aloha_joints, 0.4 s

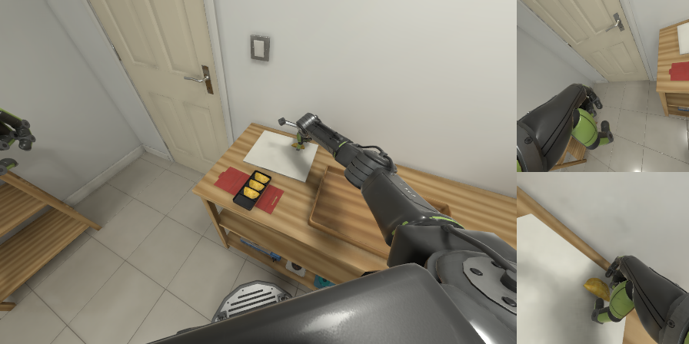R joints 63 28 -61 41 33 -56 55, 687 -376 19, 1 1 -100, 82 -58 1, 29, tips 16 17 107, 16 78 108, 6 44 74, -10 40 66, -21 39 59. L joints -2 111 29 120 98 -72 41, 402 331 376, 1 1 -100, -100 0 -1, 15, tips 17 -26 107, 18 -68 108, 6 -43 74, -10 -40 66, -22 -39 60. Torso joints 448. Base. Head -14 50. Camera 98 -18 593, 62 -16 -77, -24 -97 0
[-0.031, 1.934, 0.501, 2.103, 1.708, -1.250, 0.710, 0.15, 0.017, -0.026, 0.107, 0.018, -0.068, 0.108, 0.006, -0.043, 0.074, -0.010, -0.040, 0.066, -0.022, -0.039, 0.060, 1.096, 0.497, -1.059, 0.721, 0.580, -0.985, 0.962, 0.30, 0.016, 0.017, 0.107, 0.016, 0.078, 0.108, 0.006, 0.044, 0.074, -0.010, 0.040, 0.066, -0.021, 0.039, 0.059, 0.448, 0.000, 0.000, 0.000, -0.243, 0.872]

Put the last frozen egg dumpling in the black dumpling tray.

[-0.031, 1.934, 0.501, 2.103, 1.708, -1.250, 0.710, 0.15, 0.017, -0.025, 0.107, 0.018, -0.068, 0.108, 0.006, -0.043, 0.075, -0.010, -0.040, 0.066, -0.021, -0.039, 0.060, 1.087, 0.481, -1.058, 0.686, 0.573, -0.957, 0.960, 0.30, 0.016, 0.017, 0.107, 0.015, 0.078, 0.108, 0.006, 0.044, 0.074, -0.010, 0.040, 0.066, -0.021, 0.039, 0.059, 0.448, 0.000, 0.000, 0.000, -0.241, 0.872]
